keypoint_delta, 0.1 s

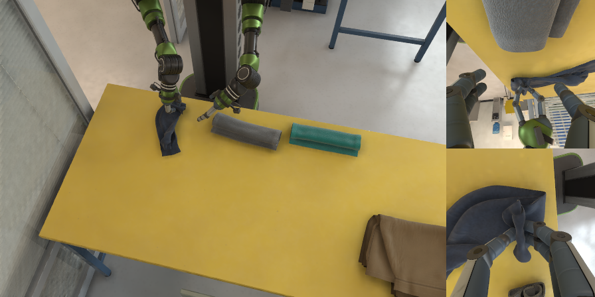R -253 1491 1007, 5 99 14, 38 -15 91, 5, tips 0 -12 147, 12 10 148, -12 10 148. L -111 1452 968, -60 78 18, -43 -13 -89, 106, tips 0 62 145, 12 -61 147, -12 -61 147. Base. Camera 2328, -3 88 47, 100 3 0

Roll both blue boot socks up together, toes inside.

R497495493509496526504494516t500514495i500490496m500490496 L500500500498499496502501504t500501500i500500500m500500500 B500500500
